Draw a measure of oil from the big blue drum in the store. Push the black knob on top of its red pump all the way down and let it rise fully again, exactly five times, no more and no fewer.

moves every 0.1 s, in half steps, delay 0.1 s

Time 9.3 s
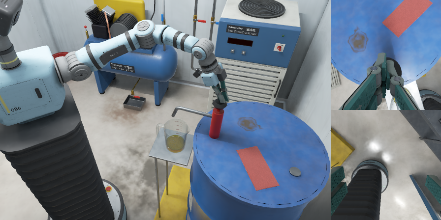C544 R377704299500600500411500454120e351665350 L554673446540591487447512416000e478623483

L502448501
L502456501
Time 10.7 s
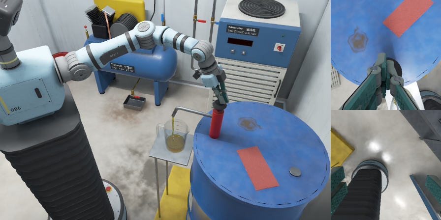C544 R376704299500600500411500454120e351665350 L554678447542590488447513416000e479627485

L500506500
L500488500
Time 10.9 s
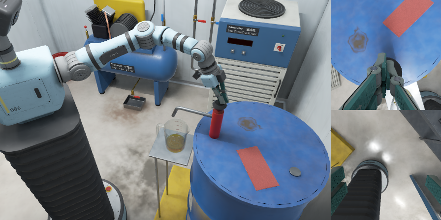C544 R376704299500600500411500454120e351665350 L554678447541590488447513416000e479626485

L500462500
L500446500
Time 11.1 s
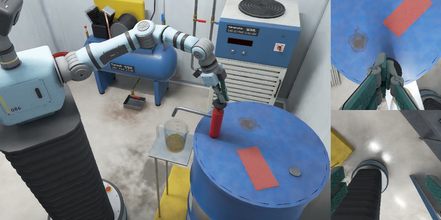C544 R377704299500600500411500454120e351665350 L554673447540591487447512416000e478624484

L500446500
L503456499
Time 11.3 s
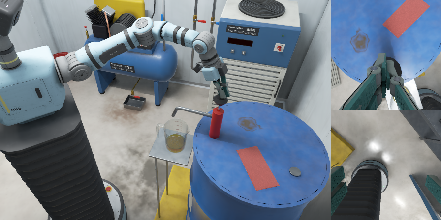C544 R377704299500600500411500454120e351665350 L553667447540591487447512416000e477620482

L503472499
hold
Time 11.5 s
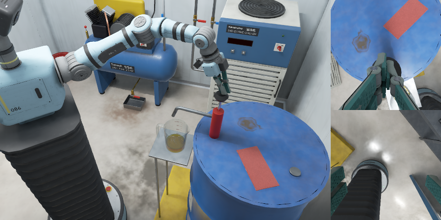C544 R377704299500600500411500454120e351665350 L554664446540591487447512416000e477618480

L502514501
L502534501
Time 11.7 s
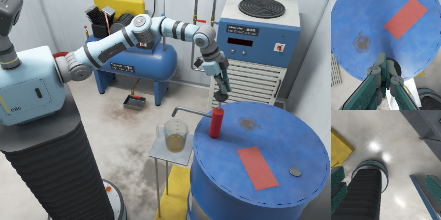C544 R377704299500600500411500454120e351665350 L554665446540591487447512416000e477618481

L500546500
L499554502
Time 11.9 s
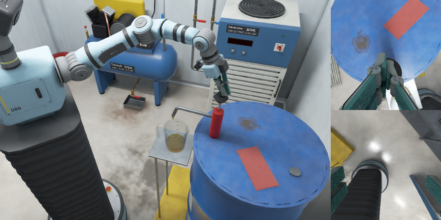C544 R377704299500600500411500454120e351665350 L554669446541590487447512416000e478621482

L500550500
L500544500
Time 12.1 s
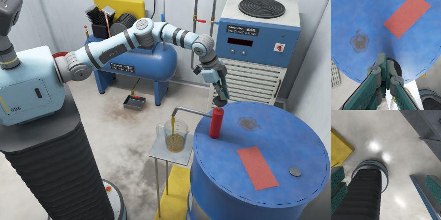C544 R377704299500600500411500454120e351665350 L554674446541590488447513416000e478624484

L500536500
L502530501
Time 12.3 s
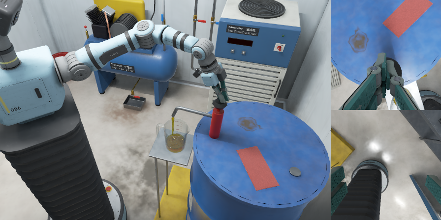C544 R377704299500600500411500454120e351665350 L554677446541590488447513416000e479626485

L500524500
L502522501
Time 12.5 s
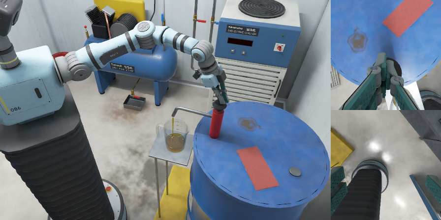C544 R376704299500600500411500454120e351665350 L554678446542590488447513416000e479627485

hold
hold
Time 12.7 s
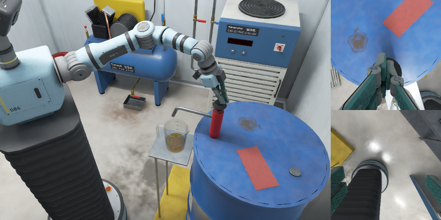C544 R376704299500600500411500454120e351665350 L554678446542590488447513416000e479627485

hold
hold
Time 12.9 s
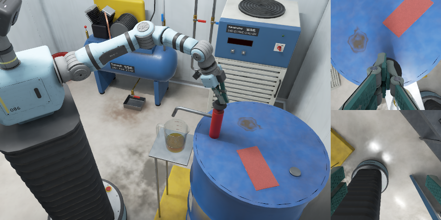C544 R376704299500600500411500454120e351665350 L554678446542590488447513416000e479627485

hold
L502504501
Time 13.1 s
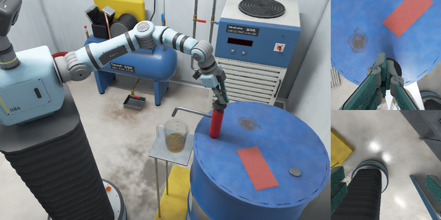C544 R376704299500600500411500454120e351665350 L554678446542590488447513416000e479627485

L502486501
L502462501
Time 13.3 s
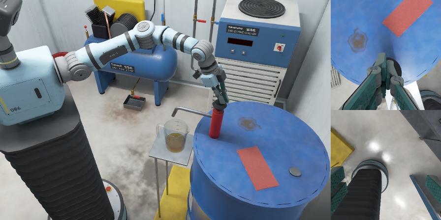C544 R377704299500600500411500454120e351665350 L554676446541591488447512416000e479625484

L502446501
L502434501
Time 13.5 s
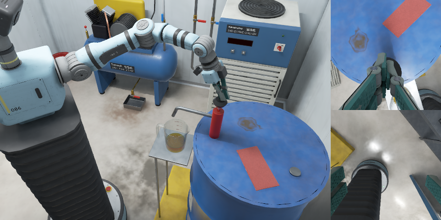C544 R377704299500600500411500454120e351665350 L554670446540591487447512416000e478621482

L500424500500500500530
L493422501
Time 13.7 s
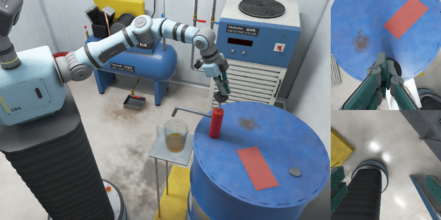C544 R377704299500600500411500454120e351665350 L554662447540591487447511416000e477617480

L483420502501500498540
L471428503501500498540
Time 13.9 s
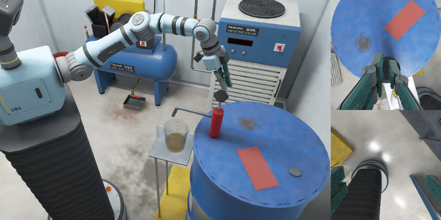C544 R377704299500600500411500454120e351665350 L552654447540591487447512416027e475613479

L460438504500500500540
L453450507500500500540
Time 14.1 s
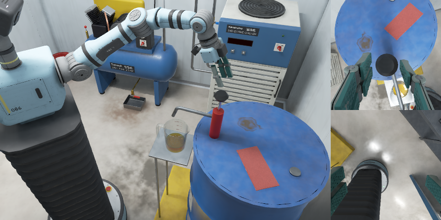C544 R377704299500600500411500454120e351665350 L548647447541590487447512416065e473610481

L451464508500500500540
L459480505499500502539
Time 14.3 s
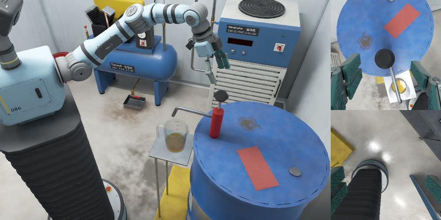C544 R377704299500600500411500454120e351665350 L543643448542590487447513416100e471609486

L470490505
L483496502
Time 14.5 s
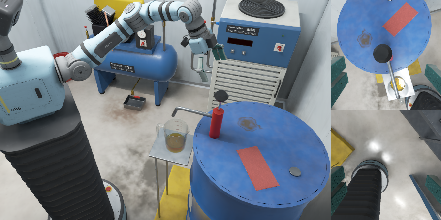C544 R377704299500600500411500454120e351665350 L540642448541590487447512416120e470610489

L493500501501500503500
L498500499
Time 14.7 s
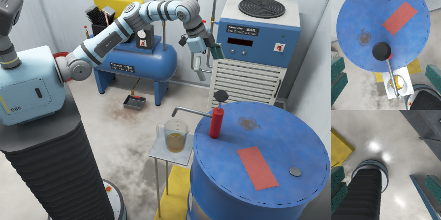C544 R377704299500600500411500454120e351665350 L539642448541590487447512416120e470610489

hold
hold
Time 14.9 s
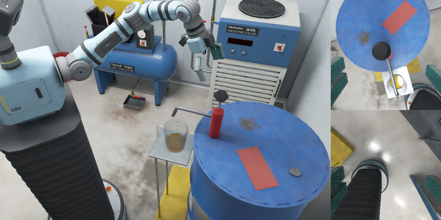C544 R377704299500600500411500454120e351665350 L539642448540591487447512416120e470609489

hold
hold
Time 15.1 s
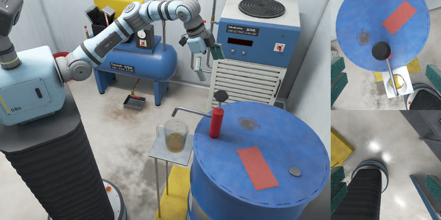C544 R377704299500600500411500454120e351665350 L539642448540591487447512416120e470609488

L499500502
hold
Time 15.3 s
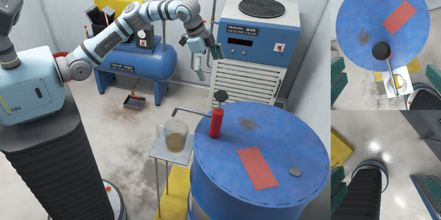C544 R377704299500600500411500454120e351665350 L539642448540591487447512416120e470609489

hold
hold
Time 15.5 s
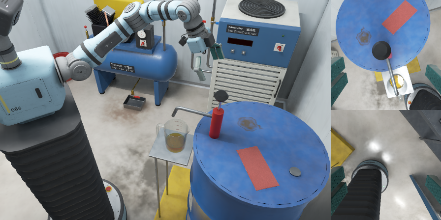C544 R377704299500600500411500454120e351665350 L539642448540591487447512416120e470610489

hold
hold
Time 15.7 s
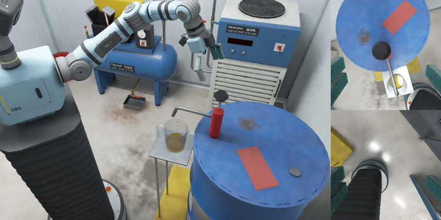C544 R377704299500600500411500454120e351665350 L539642448540591487447512416120e470610489

hold
hold
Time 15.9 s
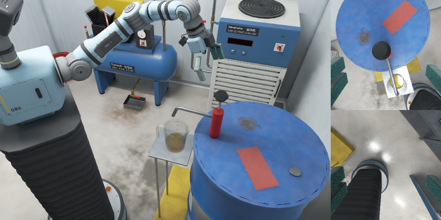C544 R377704299500600500411500454120e351665350 L539642448540591487447512416120e470610489

hold
hold
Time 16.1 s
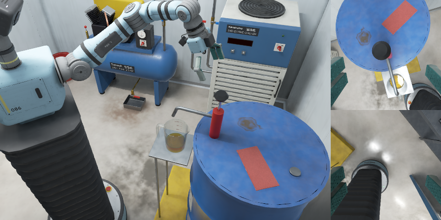C544 R377704299500600500411500454120e351665350 L539642448540591487447512416120e470610489

hold
hold
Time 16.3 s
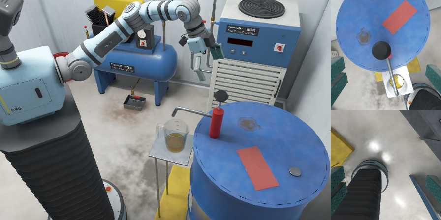C544 R377704299500600500411500454120e351665350 L539642448540591487447512416120e470610489

hold
hold
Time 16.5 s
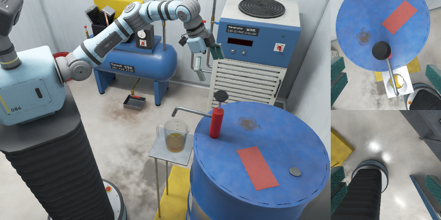C544 R377704299500600500411500454120e351665350 L539642448540591487447512416120e470610489

hold
hold
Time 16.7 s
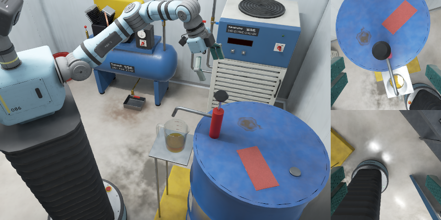C544 R377704299500600500411500454120e351665350 L539642448540591487447512416120e470610489

done
